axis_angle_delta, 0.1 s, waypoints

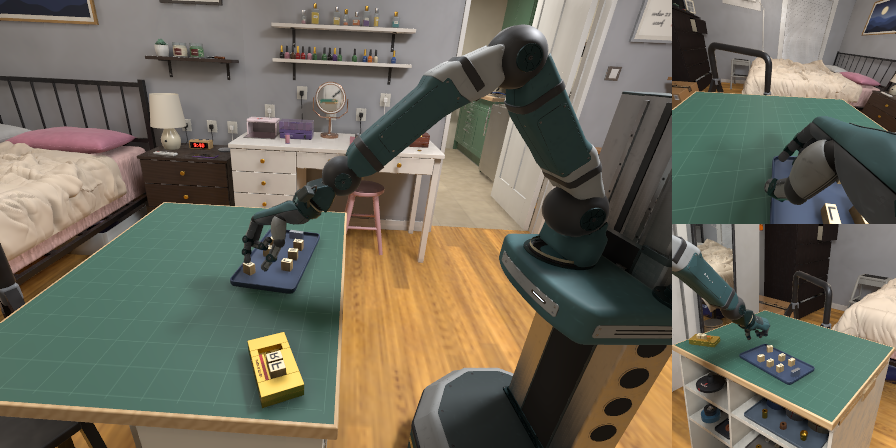R 711 46 67, 30 44 -85, 83 -56 0, 18, tips 15 24 124, 15 69 126, 7 44 74. Camera 593 644 428, -5 -91 -42, -100 4 4

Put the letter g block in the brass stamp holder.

position: 0.9 -3.3 -0.8; rotation: 0.50 -0.41 -0.76 8.8; gripper: 1.7; thumb: 0.0 0.0 0.0; index: 0.0 -0.1 0.0; middle: 0.0 0.0 0.0
